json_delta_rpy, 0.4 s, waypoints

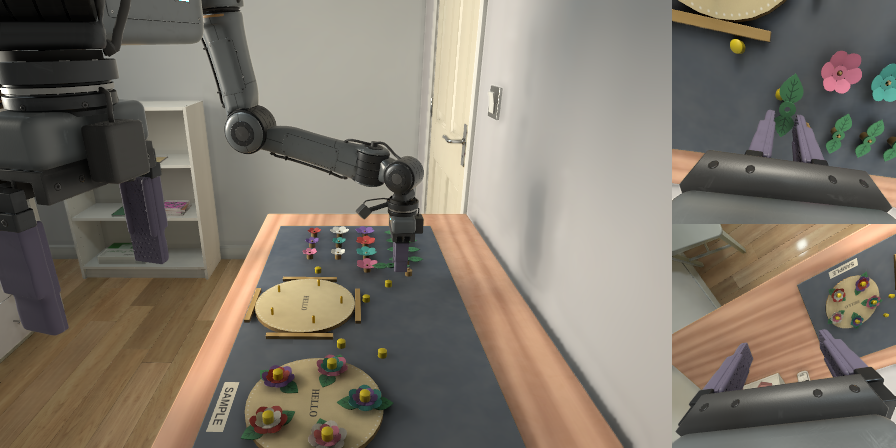R 325 -430 373, 0 0 -100, 0 100 0, 94. L 441 265 66, 0 0 -100, -26 96 0, 27. Base. Camera 580 -662 530, -28 89 -37, 96 29 -1

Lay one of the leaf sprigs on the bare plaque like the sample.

{"right": {"position": {"x": -0.1, "y": 0.0, "z": 0.0}}, "left": {"position": {"x": -51.8, "y": -80.6, "z": -3.2}, "grip": 0.28}, "base": {"forward": 0.0, "left": 0.1, "turn_left": 0.0}}
